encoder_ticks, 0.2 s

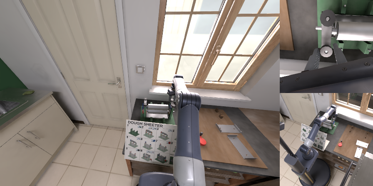R joints 6 67 27 0 86 152, 712 -72 205, -1 0 -100, -36 93 0, 37. Torso joints 559. Base. Camera 28 162 798, 78 8 -61, 10 -99 0
2120,2811,2358,2049,3027,3782,37,559,0,0,2048

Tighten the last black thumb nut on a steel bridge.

2119,2808,2363,2046,3025,3448,37,559,0,0,2048
